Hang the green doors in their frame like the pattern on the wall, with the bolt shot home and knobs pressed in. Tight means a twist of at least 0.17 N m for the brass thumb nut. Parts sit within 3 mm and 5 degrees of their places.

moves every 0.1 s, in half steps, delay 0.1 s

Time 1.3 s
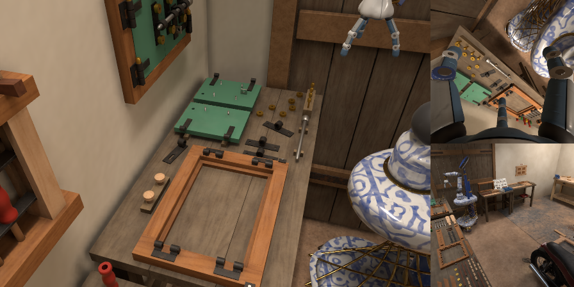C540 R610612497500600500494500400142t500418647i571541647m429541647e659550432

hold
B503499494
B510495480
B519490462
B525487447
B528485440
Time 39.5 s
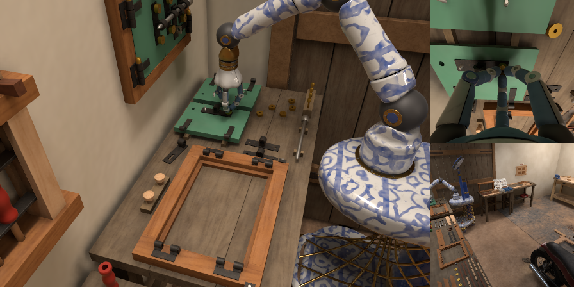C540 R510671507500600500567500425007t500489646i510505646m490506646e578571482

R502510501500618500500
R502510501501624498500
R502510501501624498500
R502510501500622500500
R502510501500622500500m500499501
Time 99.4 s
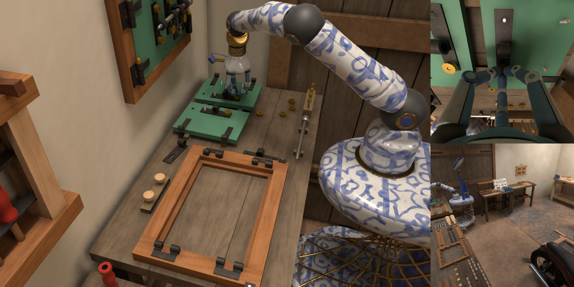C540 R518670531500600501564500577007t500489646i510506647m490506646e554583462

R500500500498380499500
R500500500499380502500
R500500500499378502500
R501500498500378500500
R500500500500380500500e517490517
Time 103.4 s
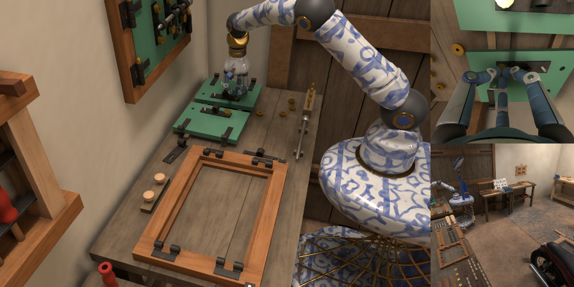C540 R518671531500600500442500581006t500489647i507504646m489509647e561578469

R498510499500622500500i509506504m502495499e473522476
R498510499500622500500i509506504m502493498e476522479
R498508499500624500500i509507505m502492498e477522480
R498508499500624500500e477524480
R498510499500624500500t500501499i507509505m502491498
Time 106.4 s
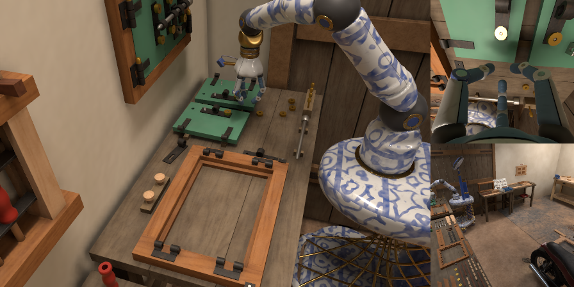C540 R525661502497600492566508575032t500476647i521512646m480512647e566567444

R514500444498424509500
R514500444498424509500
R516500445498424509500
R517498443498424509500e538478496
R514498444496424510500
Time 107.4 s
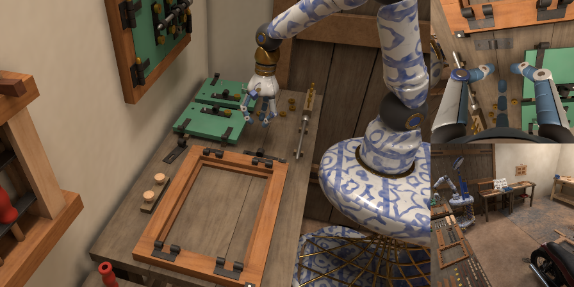C540 R533660472494599484435508576032t500476647i521512646m480512647e590552442

R516512448499430513500
R513534461499448510500
R507554474499466507500
R503550487
R503532497500494500500
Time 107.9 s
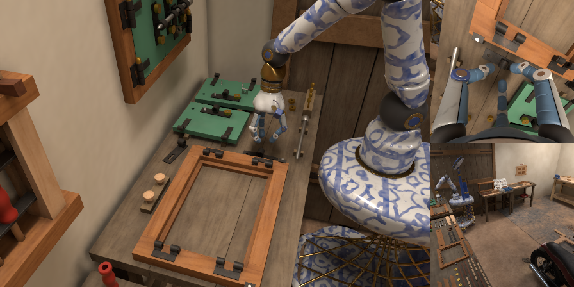C540 R536670461493598481407500536032t500476647i521512646m480512647e591552443

R502516501
hold
R500500500
hold
hold
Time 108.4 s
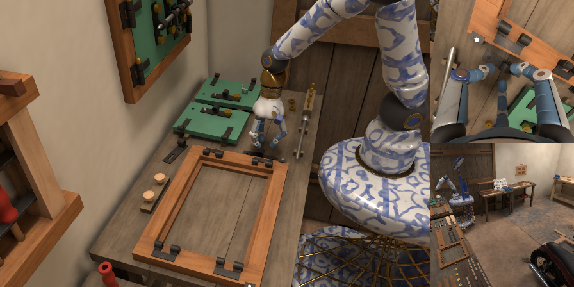C540 R536672461493598481406500535032t500476647i521512646m480512647e589553443

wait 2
R498512499
R500526497499500502500
R500532497
R500530497
R498524499502500501500
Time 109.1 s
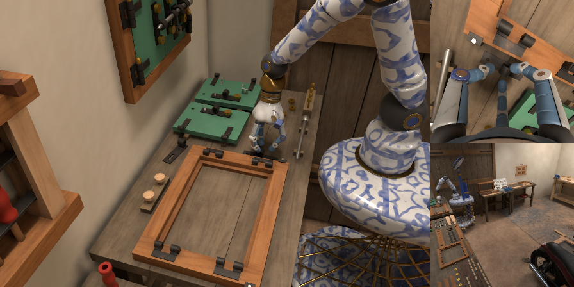C540 R536676460493598480406500535032t500476647i521512646m480512647e586554443

R501518498
R501510498
Re495502493
hold
hold
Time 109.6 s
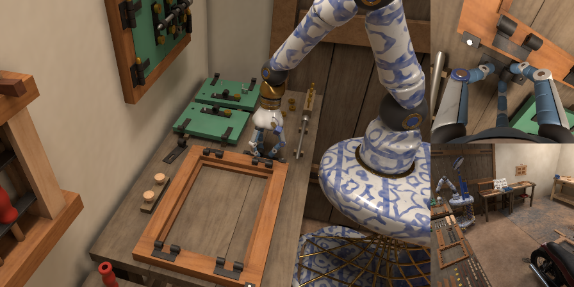C540 R536681460492598481406499535032t500476647i521512646m480512647e583556443

Rt500503500i498499500m503498500
Rt500505500i496498500m505497500
Rt500505500
Rt500505500i496497500m505497500
Rt500505500i501500500m505497500
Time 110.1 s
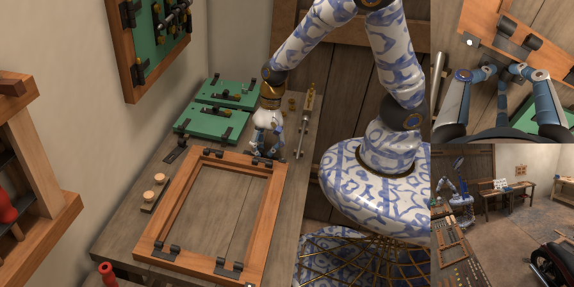C540 R536681460492598481406499535023t500482647i518511647m484509647e583556443

Rt500505500m501499500
Rt500505500
Rt500505500
Rt500505500
Rt500505500
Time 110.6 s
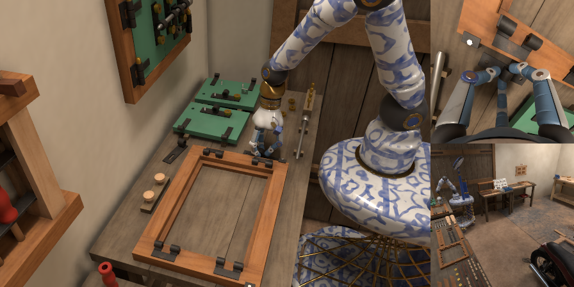C540 R536681460492598481406499535018t500489647i520511647m485508647e583556443

Rt500505500
Rt500502499i496498499m504498498
Rt500505496i491495496m509495495
Rt500508494i486493493m514492492
Rt500509495i487493494
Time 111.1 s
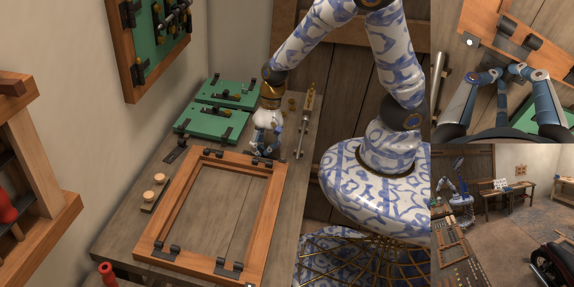C540 R536681460492598481406499535010t500494645i516509645m488507645e583556443

Rt500508496i490494496m512493494
hold
Ri490494495
hold
R500494500
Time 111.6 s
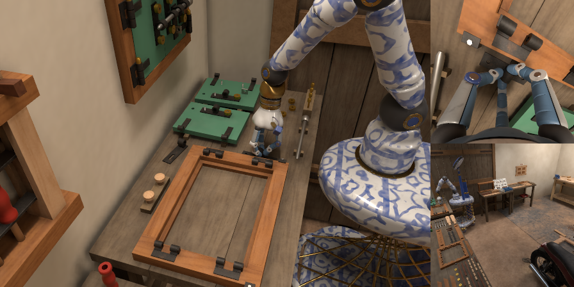C540 R536681460492598481406499535009t500494645i516509646m488507646e583556443

R500470500
R499442502
R498414506m511492494
R497404516
R490418545501500498500
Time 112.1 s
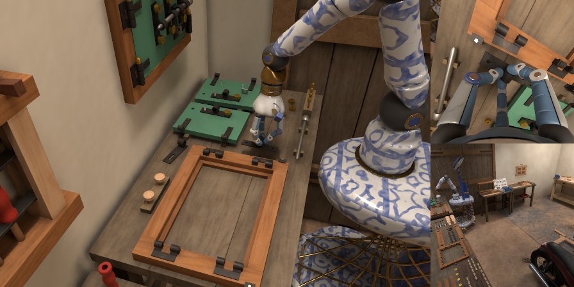C540 R536667461492598481406499535009t500494645i516509646m488506646e591552442

R483444575504498498500
R477474597504498498500
R479492604504498498500i491493495m511493493
R479500606504498498500
R478500608506498500500
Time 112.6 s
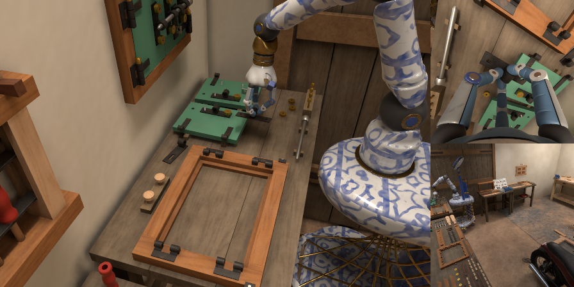C540 R531657483494598483406500534009t500493645i516508646m488506646e590553446

R478500608506498500500
R478500605506498500500e440538538
R478500605506498500500
R478500605506498500500
R478500608506498500500m510492493
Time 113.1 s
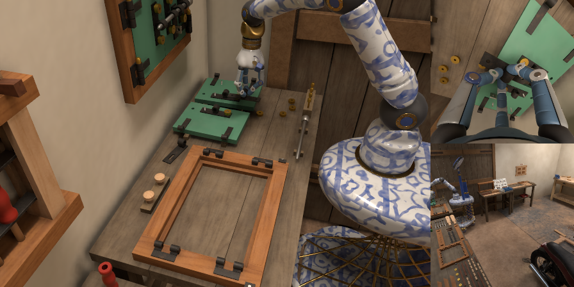C540 R525657514496599487405500532009t500493645i516508646m488506646e571565460

R478500608506498500500
R478500605506498500500
R478500605506498500500
R478504605507498501500t500507496i491492495
R479510601507498501500
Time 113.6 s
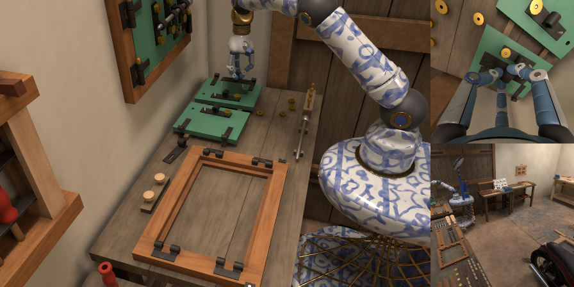C540 R520657540498600491405501530009t500493645i516508646m488505646e564578475

R484526576
R489544549503500500500
R493542523
R496530507
R500514500
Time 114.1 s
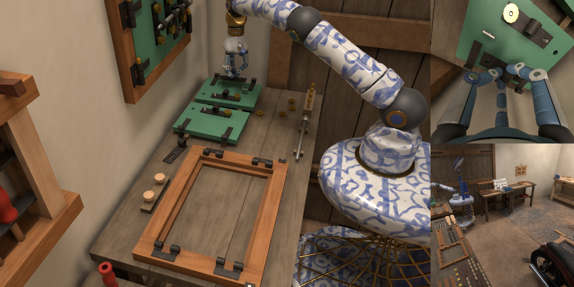C540 R517666555499600493404501529009t500493646i516507646m488505645e562595491

R500504500502500501500m509492494
hold
hold
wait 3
R502506501503500500500
R503514503507498498500
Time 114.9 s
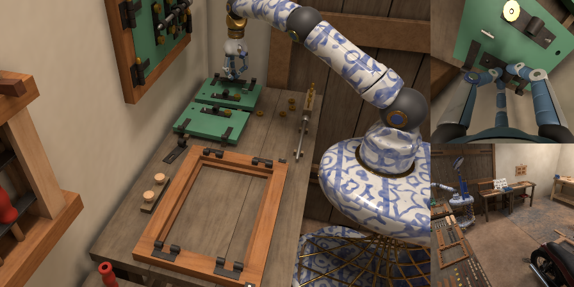C540 R517667555498600494404500529009t500492646i516507646m488504645e562595490

R502518501
R500516500t499509495i492493495
R500516500
R500514500e493508496
hold
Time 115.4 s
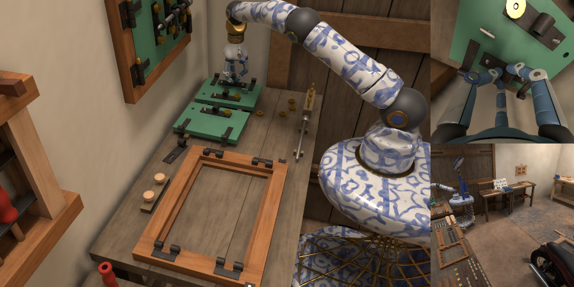C540 R518672555499600497404500528009t500493646i516507646m488504645e560595489

hold
hold
R501500498t500507496i494495496m507495496
Rt500502499i498498499m503498499
Rt500499500i501500500m500501500
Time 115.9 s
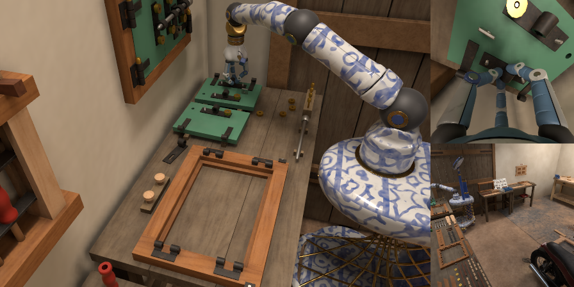C540 R518673555499600497404500528010t500493645i516507645m487504645e560596489

Rt500499500i501500500m499501500
Rt500498500i502501500m498501500
R500500500t500498500i502501500
Rt500492500i505503500m495503500
Rt500488500i506505500m494505500
Rt500489501i504504501
Ri501502501
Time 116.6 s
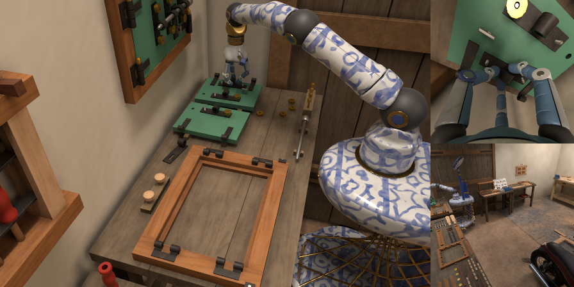C540 R518673555499600497404500528024t500484646i521510646m482508646e560596489

Ri498500501m499502501
Ri497499500
Rt500499500
hold
hold
R503468500
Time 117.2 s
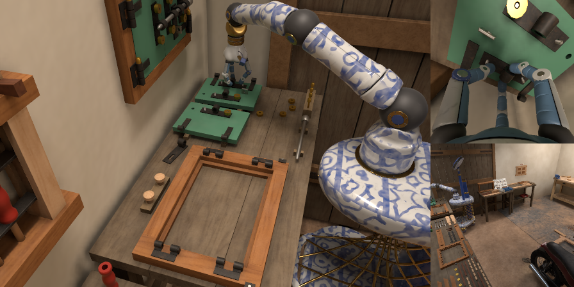C540 R518673555499600497404500528031t500477647i521512647m480512647e560596489

R511440496500492500500
R540432487502470501500
R572446475502448501500
R595468466502432501500
R605488464503422500500
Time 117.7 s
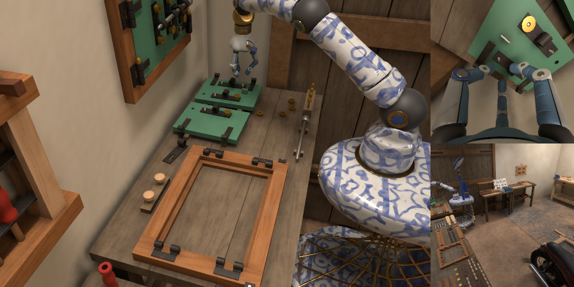C540 R528660552498600498400498502031t500477647i521512647m480512647e568578482

R609498462501420498500
R609500462501420498500e563436467
R609500462501418498500
R607504463501420498500
R597524468501428498500
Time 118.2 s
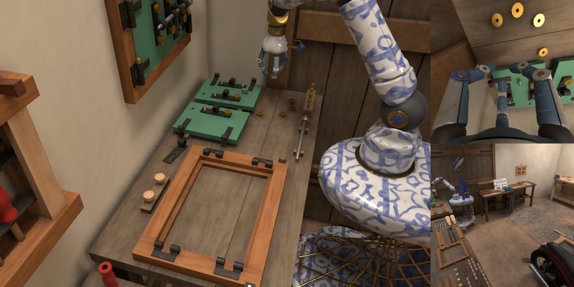C540 R554659543499600499420499440031t500477647i521512647m480512647e582563474

R582550473501440498500
R550568482500464497500
R519570493500486497500
R503558500
R500538500
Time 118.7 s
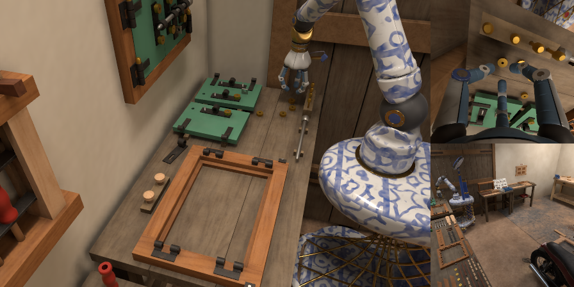C540 R571672537500600500453500412031t500477647i521512647m480512647e590560475

R501516498
R500504500
hold
hold
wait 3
R498514499
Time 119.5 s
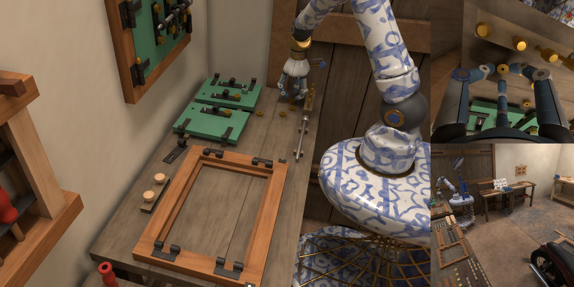C540 R571677537500600500453500412031t500477647i521512647m480512647e588562478

R497526497
R497528500
R498522499
hold
R500504500
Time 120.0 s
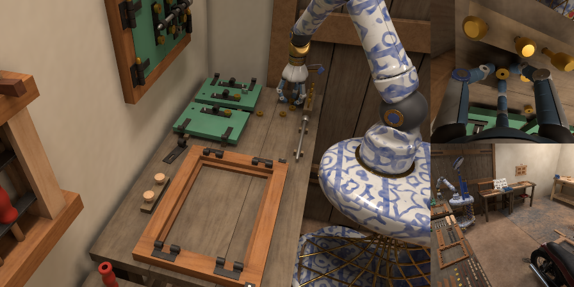C540 R570683537500600500453500412031t500477647i521512647m480512647e586564480

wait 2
Rt500503500i497499500m503498500
Rt500505500i496498500m505497500
Rt500505500i496498500
Rt500505500i496497500m505497500
Rt500505500i495497500m505497500
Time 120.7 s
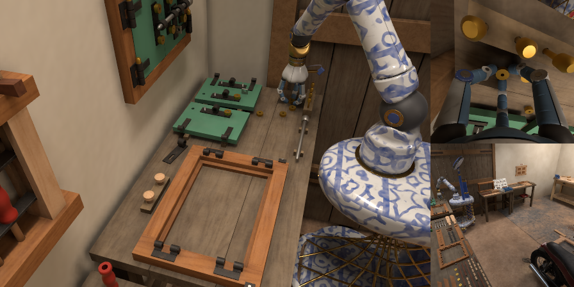C540 R570683537500600500453500412023t500481647i517510647m484509647e586564480

Rt500503498i497498498m504498498
Rt500506497i492496496m508495496
Rt500509495i488493493m513493492
Rt500510495i487493493
Ri488493494
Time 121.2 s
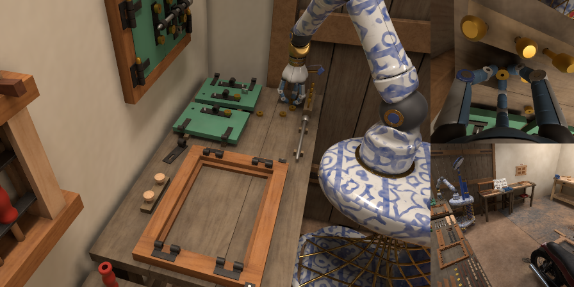C540 R570683537500600500453500412019t500483646i516509646m485508647e586564480

Rt500509496i488494494m512493493
hold
hold
R500468500
R497438500
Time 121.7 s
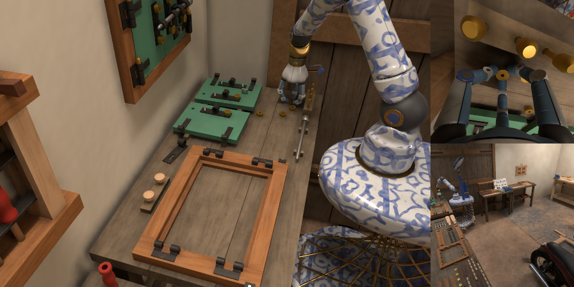C540 R570683537500600500453500412019t500483646i516509646m485509646e586564480

R485418505500508500500e510476464
R465416512500522500500e498488469
R433442522500540500500
R409474532500556500500
R395496539498564499500
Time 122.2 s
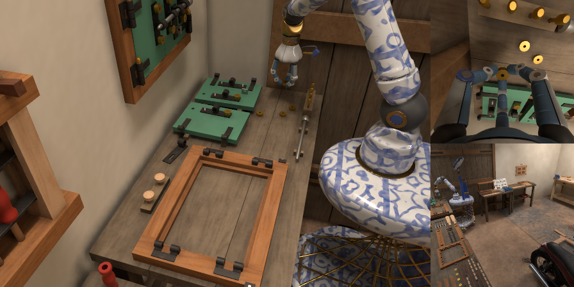C540 R560665540500600500435500424019t500483646i516509646m485509646e587561473

R393500537500564500500
R395500536500564500500
R399502534500562503500
R411510529500554503500
R431516525502544501500
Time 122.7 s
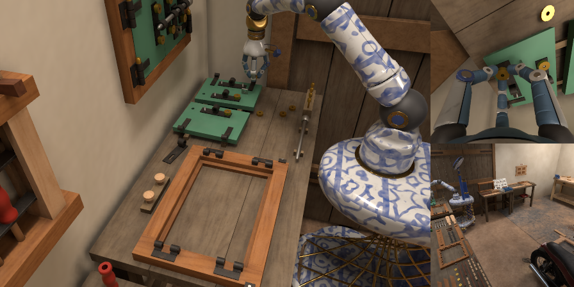C540 R533665550501600499404500471019t500483646i516509646m485509646e569576480

R460522516502526501500
R483524507
R499514502500502503500
hold
R502500501i487495494m512492494
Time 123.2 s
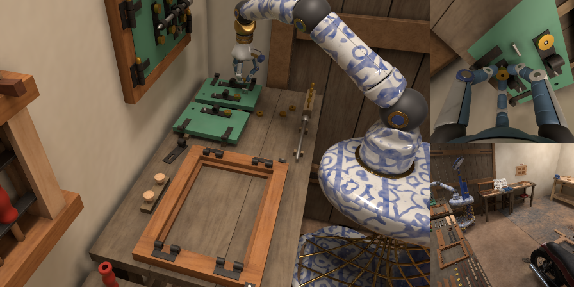C540 R526670552500600499401500487019t500483646i516509646m485509646e564585484

hold
R500500500
hold
hold
R500506500
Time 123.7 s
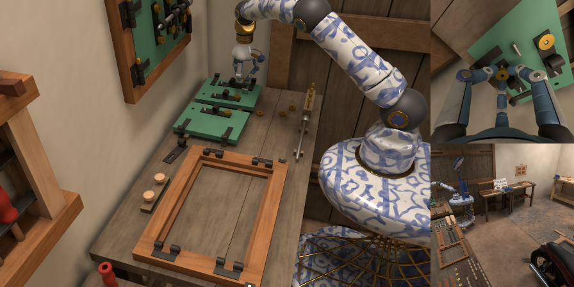C540 R525670552500600499401500487019t500483646i515510646m484508647e564585484

R502512501e493506496
R502514501i489493494m514493493
R498512499
R500510500
R500510500
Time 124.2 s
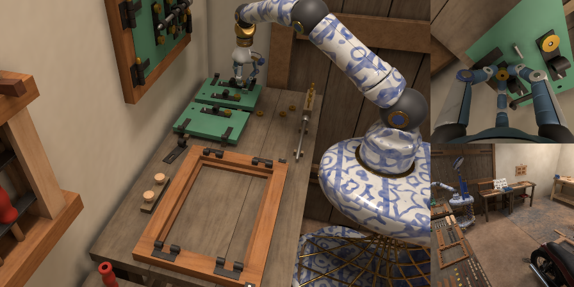C540 R526673552500600499401500487019t500483646i515509646m484508647e563586484

hold
R500502500
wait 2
R500502500500540500500
R500502500500582500500
R500502500501600498500
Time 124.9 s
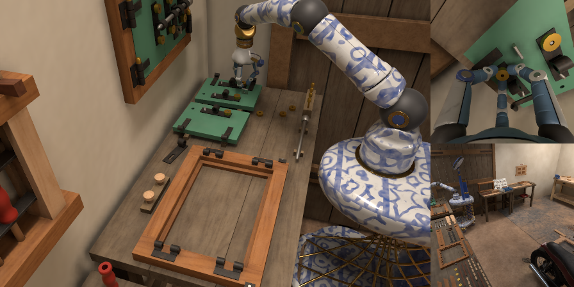C540 R526673553500600500400500498019t500483646i516509646m485509647e562587484

R500502500501594498500
R500502500500560500500
hold
R500502500500506500500
hold
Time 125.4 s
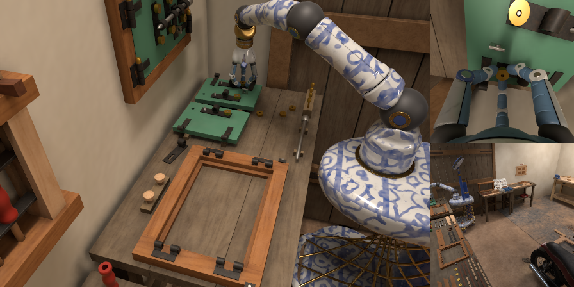C540 R525674553500600500418500557019t500483646i516508646m485509646e559588482

R500502500500500500500i487496494
Rt500506498i490497496m510494495
Rt500502499i497499498m503498498
Rt500499500i501500500m499500500
Rt500499500i501500500m499501500
Rt500498500i501501500m498501500
Rt500498500i502501500m498501500
